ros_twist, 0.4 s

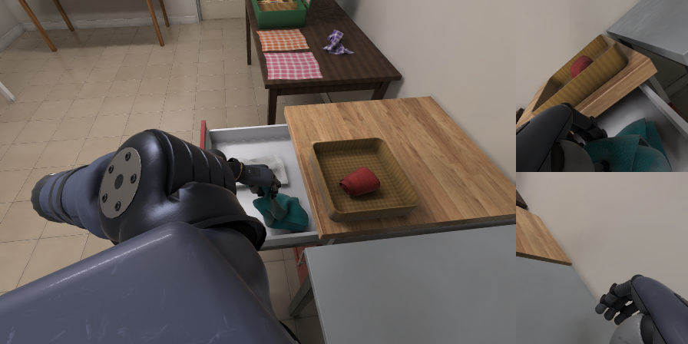R 437 -291 1012, 42 14 -90, 85 28 44, 39, tips 15 20 124, 21 74 125, 4 74 125, -12 75 122, -28 77 109. L 305 416 802, 22 -8 -97, -91 35 -24, 9, tips 11 -38 123, 22 -61 125, 5 -64 126, -13 -59 122, -28 -58 109. Base. Head 62 52. Camera 85 66 1449, 29 54 -79, 88 -47 0

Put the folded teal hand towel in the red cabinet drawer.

right_twist: {linear: {x: 0.000, y: 0.000, z: 0.000}, angular: {x: 0.00, y: 0.00, z: 0.00}}
right_gripper: {position: 0.039}
right_thumb: {thumb_x: 0.000, thumb_y: 0.000, thumb_z: 0.000}
right_index: {index_x: 0.000, index_y: 0.000, index_z: 0.000}
right_middle: {middle_x: 0.000, middle_y: 0.000, middle_z: 0.000}
right_ring: {ring_x: 0.000, ring_y: 0.000, ring_z: 0.000}
right_little: {little_x: 0.000, little_y: 0.000, little_z: 0.000}
left_twist: {linear: {x: -0.017, y: 0.006, z: -0.008}, angular: {x: 0.00, y: 0.00, z: 0.00}}
left_gripper: {position: 0.000}
left_thumb: {thumb_x: 0.000, thumb_y: 0.000, thumb_z: 0.000}
left_index: {index_x: 0.000, index_y: 0.000, index_z: 0.000}
left_middle: {middle_x: 0.000, middle_y: 0.000, middle_z: 0.000}
left_ring: {ring_x: 0.000, ring_y: 0.000, ring_z: 0.000}
left_little: {little_x: 0.000, little_y: 0.000, little_z: 0.000}
cmd_vel: {linear: {x: 0.000, y: 0.000}, angular: {z: 0.000}}
head: {pan: 0.00, tilt: 0.00}
